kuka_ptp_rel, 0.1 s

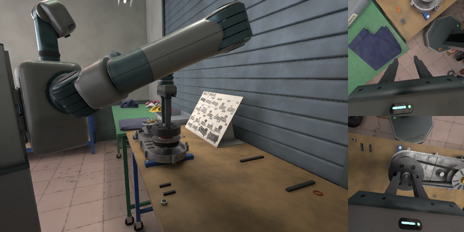R joints 122 46 -108 134 -70 79 106, 430 -191 993, 0 0 -100, 40 92 0, 40. L joints 99 64 -70 116 106 -113 3, 488 378 1063, 0 0 -100, -80 -60 0, 56. Torso joints 627. Base. Camera -74 -775 1188, 67 71 -21, 73 -69 -1

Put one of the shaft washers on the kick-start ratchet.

R: PTP_REL {A1 1.42, A2 0.91, A3 0.74, A4 -1.33, A5 1.98, A6 1.77, A7 -1.96}
L: PTP_REL {A1 1.19, A2 -1.63, A3 -3.82, A4 -0.56, A5 -0.90, A6 2.78, A7 0.50}
L: GRIP(51.8)
